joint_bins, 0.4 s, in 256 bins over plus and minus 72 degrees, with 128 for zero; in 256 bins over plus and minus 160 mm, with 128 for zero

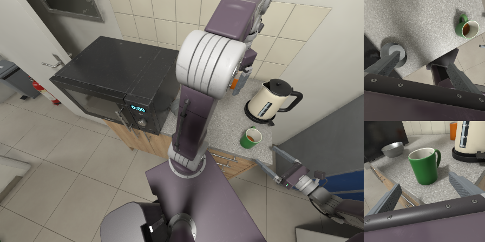R joints 1 64 98 79 75 19, 426 54 66, -7 95 -31, 100 7 0, 110. L joints 32 3 88 0 89 -32, 316 348 332, 0 0 -100, 0 -100 0, 110. Torso joints 724. Camera -27 61 711, 24 46 -85, 89 -46 0

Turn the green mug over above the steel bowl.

116 133 124 140 124 127 255 128 128 128 128 128 128 255 128
